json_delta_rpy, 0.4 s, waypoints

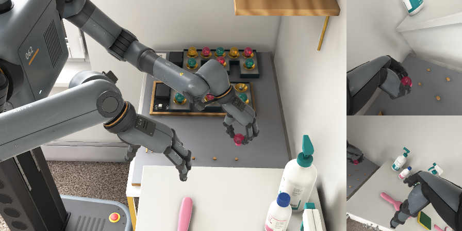R 450 -241 1161, -1 -1 -100, 100 1 -1, 96, tips 17 -13 122, 29 106 123, 6 107 125, -18 107 121. L 626 92 885, 0 0 -100, -95 31 0, 23, tips 17 -28 123, 25 -68 124, 6 -68 124, -13 -41 59. Camera 586 -766 1850, -13 68 -72, 99 15 -3

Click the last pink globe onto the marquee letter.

{"right": {"position": {"x": -0.1, "y": 0.3, "z": 0.1}, "thumb": {"thumb_x": 0.0, "thumb_y": 0.1, "thumb_z": 0.0}, "index": {"index_x": 0.0, "index_y": -0.1, "index_z": 0.0}, "middle": {"middle_x": 0.0, "middle_y": -0.1, "middle_z": 0.0}, "ring": {"ring_x": 0.0, "ring_y": -0.1, "ring_z": 0.0}}, "left": {"position": {"x": -0.4, "y": 99.3, "z": 12.9}, "rotation": {"roll": -0.1, "pitch": -0.1, "yaw": 17.9}, "grip": 0.09, "thumb": {"thumb_x": 2.1, "thumb_y": -18.3, "thumb_z": -6.3}, "index": {"index_x": -0.9, "index_y": 11.2, "index_z": -2.9}, "middle": {"middle_x": 0.0, "middle_y": 10.3, "middle_z": -3.8}, "ring": {"ring_x": 0.0, "ring_y": -1.0, "ring_z": -2.6}}}
